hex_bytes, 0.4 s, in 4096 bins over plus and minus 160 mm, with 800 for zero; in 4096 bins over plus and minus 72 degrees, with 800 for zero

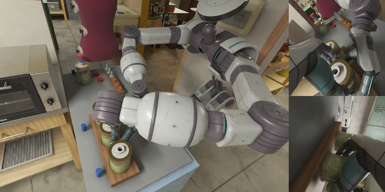R -84 596 414, -79 48 -37, 43 0 -90, 79, tips 22 9 153, 33 108 154, 9 107 155. L -89 528 412, 0 100 0, 41 0 -91, 78, tips 26 -8 154, 33 -107 155, 8 -105 154. Camera 673, 7 64 76, 99 -11 0

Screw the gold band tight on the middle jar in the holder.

7FC8007F680080080070680C6858248098D580A8038D181C8057FB80A7FA7FD76D51885A91180B7F57738007F577E80D
